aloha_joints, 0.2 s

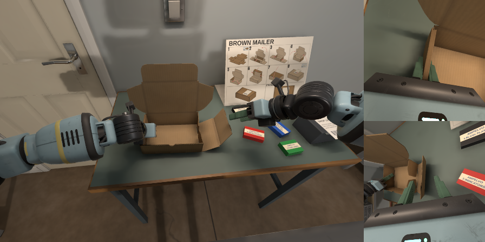R joints 100 69 -80 118 79 -44 45, 530 -246 128, 49 48 -73, 20 -87 -45, 49. L joints 97 30 -91 103 37 -74 78, 582 97 28, 59 -4 -80, -6 -100 1, 9. Torso joints 417. Base. Head -6 47. Camera 185 -9 504, 68 -7 -73, -11 -99 0
[1.700, 0.519, -1.581, 1.794, 0.644, -1.285, 1.360, 0.08, 1.739, 1.211, -1.404, 2.051, 1.382, -0.776, 0.791, 0.45, 0.417, 0.000, 0.000, 0.000, -0.108, 0.820]

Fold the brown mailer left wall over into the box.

[1.679, 0.515, -1.594, 1.775, 0.615, -1.260, 1.371, 0.07, 1.617, 1.232, -1.408, 2.017, 1.182, -0.610, 1.075, 0.45, 0.416, 0.000, 0.000, 0.000, -0.107, 0.820]
